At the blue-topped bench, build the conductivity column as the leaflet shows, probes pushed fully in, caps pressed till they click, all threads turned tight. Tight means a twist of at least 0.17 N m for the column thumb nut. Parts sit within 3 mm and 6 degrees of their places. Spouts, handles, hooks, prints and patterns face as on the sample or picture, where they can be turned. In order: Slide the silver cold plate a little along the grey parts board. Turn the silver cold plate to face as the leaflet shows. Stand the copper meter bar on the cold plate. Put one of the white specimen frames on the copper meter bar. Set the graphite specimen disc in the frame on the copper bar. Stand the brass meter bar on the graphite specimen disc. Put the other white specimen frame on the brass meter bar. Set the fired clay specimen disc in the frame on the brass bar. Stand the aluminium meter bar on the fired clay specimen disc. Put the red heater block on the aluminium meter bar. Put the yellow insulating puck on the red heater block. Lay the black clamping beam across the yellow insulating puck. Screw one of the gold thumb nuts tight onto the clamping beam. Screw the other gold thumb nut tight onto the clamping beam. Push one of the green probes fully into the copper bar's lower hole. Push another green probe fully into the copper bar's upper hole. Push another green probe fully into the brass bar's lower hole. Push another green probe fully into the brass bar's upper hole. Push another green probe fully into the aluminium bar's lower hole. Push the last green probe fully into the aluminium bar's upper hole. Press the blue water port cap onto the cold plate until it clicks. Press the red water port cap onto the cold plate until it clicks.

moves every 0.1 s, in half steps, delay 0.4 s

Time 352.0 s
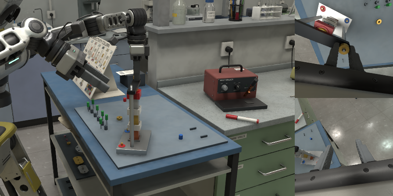C520 R475568455578562509511500401055e389554396 L490591546499600500491500600023e447551601

hold
hold
hold
hold
L500500500500516500500
L500500500500530500500
L500500500500526500500
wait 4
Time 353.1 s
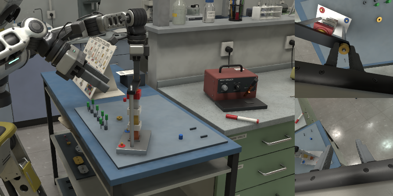C520 R475568455578562509511500401055e389554396 L490591546499600500500500600023e447551601

L500500500500502500511
hold
hold
hold
L500496500
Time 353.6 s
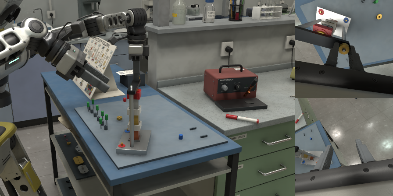C520 R475568455578562509511500401055e389554396 L490591546499600500504500600023e447551601

L500492500
L498486501
L498478501
L492476507
L480478520
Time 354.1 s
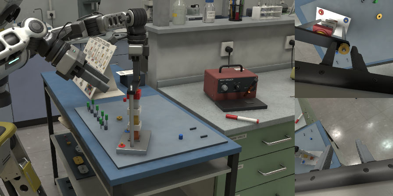C520 R475568455578562509511500401055e389554396 L490591546499600500505500600034e447551601

L468492540501498502500e475482548
L455512557501494502500e468490568
L448536566499492503500e464512580
L451558569499492503500
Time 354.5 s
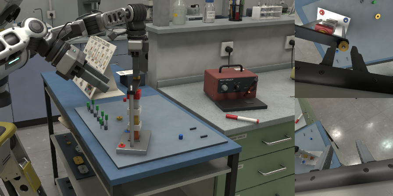C520 R475568455578562509511500401055e389554396 L489587547499600500505500600034e446549601

L461576566501492502508
L471586560500492500500
L480592555499490498500
L484596553501490497500
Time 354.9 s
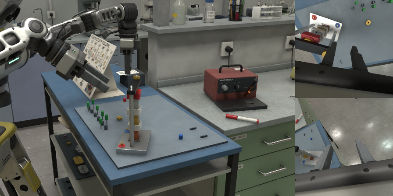C520 R475568455578562509511500401055e389554396 L480589557499600500502500600034e440548615

L487598550501488497500
L490598547499486498500
L491594546499486498500e471528526
L490584542500486500500
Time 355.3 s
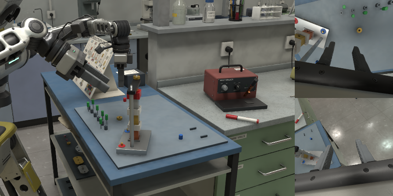C520 R475568455578562509511500401055e389554396 L474607571499600500495500600042e432558629

L493564533500486500500
L496542523500490500500
L499522513
L500508504500498500500
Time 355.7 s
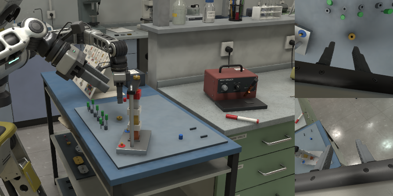C520 R475568455578562509511500401055e389554396 L471628581500600500485500599042e425566636

hold
hold
hold
hold
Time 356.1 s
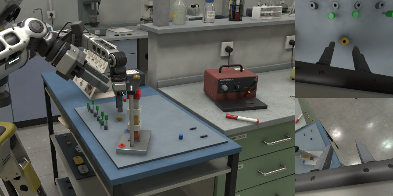C520 R475568455578562509511500401055e389554396 L470638586500600500478500598042e422569638

L500500500500496500500
L500500500500492500500
L500500500500486500500
L500500500500480500500
L500500500500476500500
L498500501500476500500
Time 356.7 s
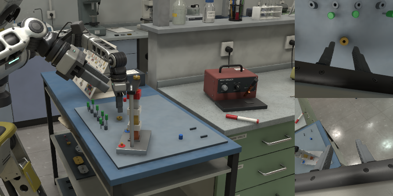C520 R475568455578562509511500401055e389554396 L470638586500600500477500597042e422569638

L498500501500482500500
L500500500500488500500
hold
hold
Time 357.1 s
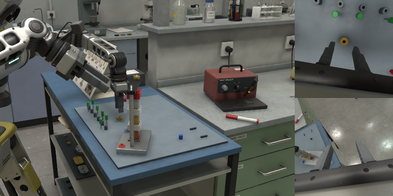C520 R475568455578562509511500401055e389554396 L470638586500600500464500593042e422569638

L500508500
L500518500
L500530500
L500538500
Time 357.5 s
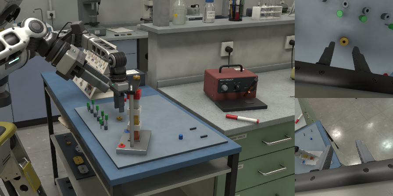C520 R475568455578562509511500401055e389554396 L470638586500600500455500589042e422569638

L498538501
L500532500
L500520500
L500512500
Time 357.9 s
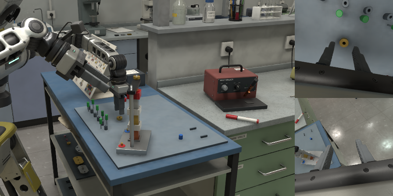C520 R475568455578562509511500401055e389554396 L470642586500600500455500589042e422571638

hold
L500500500501500502500
L500500500501500502476
hold
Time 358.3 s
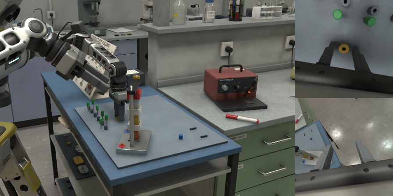C520 R475568455578562509511500401055e389554396 L470648586500600500455500589042e423573637

L500500500
hold
hold
L500500500500500500492
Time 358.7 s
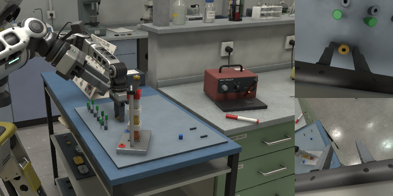C520 R475568455578562509511500401055e389554396 L470649587499600500455500589030e423573637

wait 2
L500494500
L499486498
L499468492500498500500
L500452483500494500500
L499434468500490500500e514474491
L498422454500488500500e522468485
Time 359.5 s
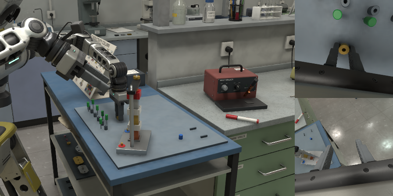C520 R475568455578562509511500401055e389554396 L470648587499600500455500589024e423573637

L497414439500488500500e529466474
L498412432498490501500
L503414428
L506416425
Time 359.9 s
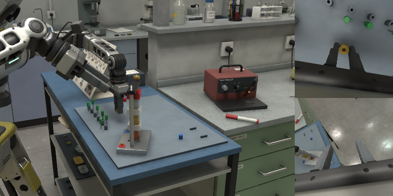C520 R475568455578562509511500401055e389554396 L469637581500600500450500587024e424570637

L507420423501504502500
L513420420500508500500
L519422418500512500500
L521426418500514500500
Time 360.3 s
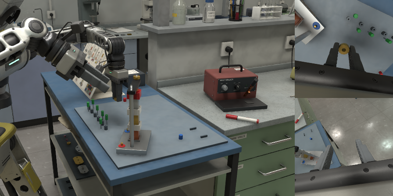C520 R475568455578562508511500401055e390555396 L470618567500600499445500584024e431563630

L526432416500516500500
L534436415499516498500
L543444414499512498500e524464404
L547452414499508498500
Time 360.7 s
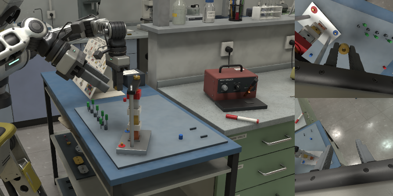C520 R475568455578562508511500401055e390555396 L473601550499600500451499587024e441555616

L548462422
L545472432499500498500
L536482453499498498500
L524492472499496498500
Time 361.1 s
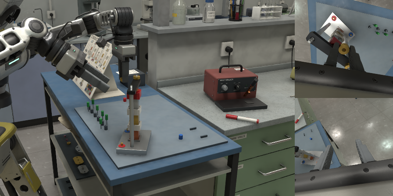C520 R475568455578562508511499401055e390554396 L481588531499600500460500592024e447547596

L511498489
hold
hold
L496502500
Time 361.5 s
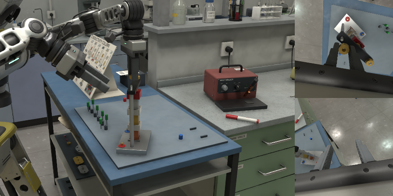C520 R475568455578562509511500401055e389554396 L489582518499600500460500592024e449544577

L490508497
L488514496501502502500
L487518494
L492520495
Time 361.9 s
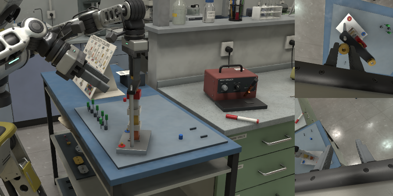C520 R475568455578562509511500401055e389554396 L490582517500600500459500591024e449544574

L497520499
L500518500
L500516500
L500512500
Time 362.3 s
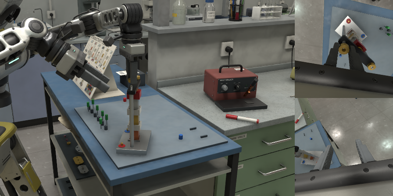C520 R475568455578562509511500401055e389554396 L487585516499600500460500592024e449545575

L500508500
hold
hold
L501500502500536500500
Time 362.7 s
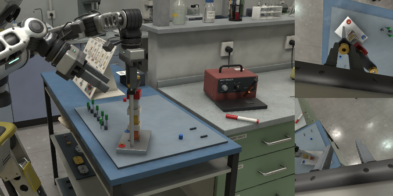C520 R475568455578562509511500401055e389554396 L487589516499600500460500592024e450547576

L501500502499572498500
L501500502499586498500
L501500502500586500500
L501500502500588500500
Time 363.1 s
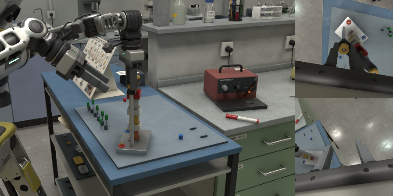C520 R475568455578562509511500401055e389554396 L487590516499600500463500593024e450547576

L501500502500588500500
L501500502500588500500
L501500502500582500500
L501500502502550499500
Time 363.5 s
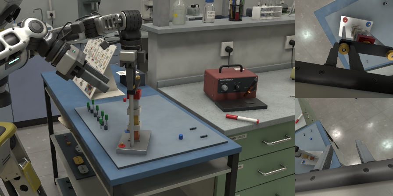C520 R475568455578562509511500401055e389554396 L487590516500600500525500597024e450549576

L501500502500518500500
hold
hold
L501500502502500499510
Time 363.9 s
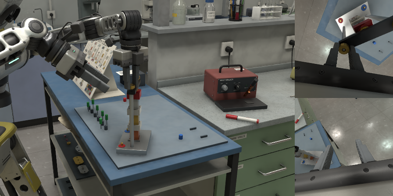C520 R475568455578562509511500401055e389554396 L487590516500600500576500565024e451550576

L501500502502500499509
L500500500500498500500
hold
L500500500500492500500
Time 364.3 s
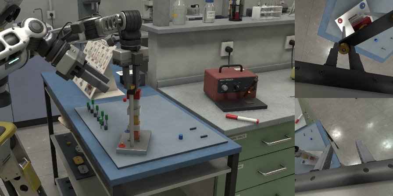C520 R475568455578562509511500401055e389554396 L487590516500600500578500563024e451550576

L500500500500454500500
L500500500500414500500
L500500500500394500500
L500500500500390500500e496488501
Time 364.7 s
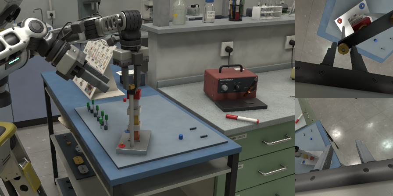C520 R475568455578562509511500401055e389554396 L487590516500600501577500564033e451550576

L500500500500390500500
L500500500500390500500
L499500498500388500500
L499500498500388500500
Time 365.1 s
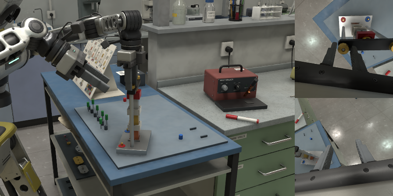C520 R475568455578562509511500401055e389554396 L487590517500600501526500597033e450549576

L500500500499390498500
L500500500499390498500
L500500500498390501500
L500500500498388501500
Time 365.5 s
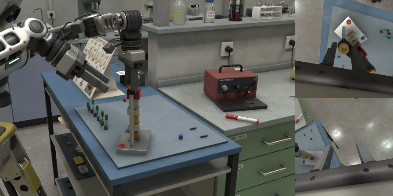C520 R475568455578562509511500401055e389554396 L487590516499600500447499585033e450547576

L501500502500388500500e496484501
L500498500500390500500
L500500500500390500500
L500500500500390500500
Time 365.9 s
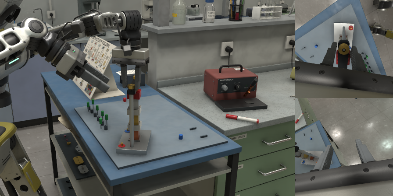C520 R475568455578562509511500401055e389554396 L487590516500600499402500519033e449546577

L500500500500388500500
L500500500500388500500
L500500500500390500500
L500500500500390500500
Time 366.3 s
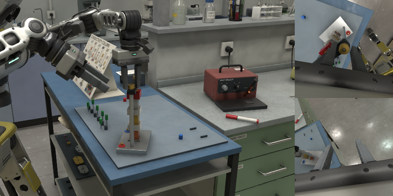C520 R475568455578562509511500401055e389554396 L487590516500600500419500441033e449543577

L500500500500390500500e492482496
L500500500500390500500
L500498500500388500500
L500500500500388500500
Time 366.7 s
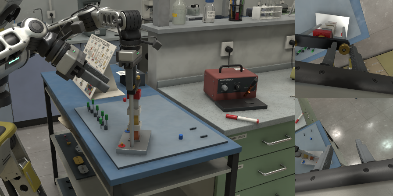C520 R475568455578562509511500401055e389554396 L487590516500600500488500401033e448541576

L500500500500390500500
L500500500500390500500
L500500500500390500500
L500500500500396500500
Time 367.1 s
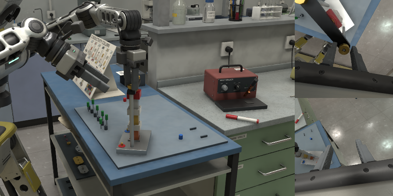C520 R475568455578562509511500401055e389554396 L487590516500600500565500424033e446538576

L500500500500434500500
hold
hold
L500500500500500500500
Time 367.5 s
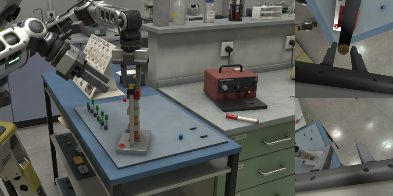C520 R475568455578562509511500401055e389554396 L487590516500600501600500494033e445535575

L500502500500500500486
hold
hold
hold
hold
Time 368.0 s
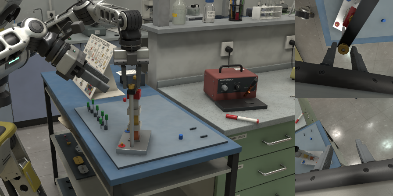C520 R475568455578562509511500401055e389554396 L487590516500600501599500514033e444534574

L503500501500500500493
L503500501500500500504
hold
hold
hold
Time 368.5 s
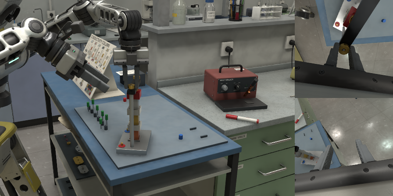C520 R475568455578562509511500401055e389554396 L487590516500600501599500514023e445534574

hold
L502500499500544500500
L502500499500590500500
L502500499500608500500
L502500499500610500500e503508503
L500500500500610500500
L500500500500610500500
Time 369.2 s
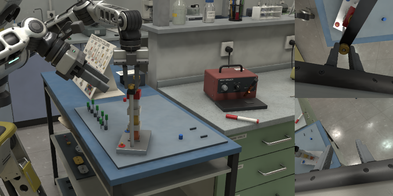C520 R475568455578562509511500401055e389554396 L487590516500600501600500502022e445534574

L500500500500610500500
L500500500500610500500
L500500500500610500500
L500500500500608500500
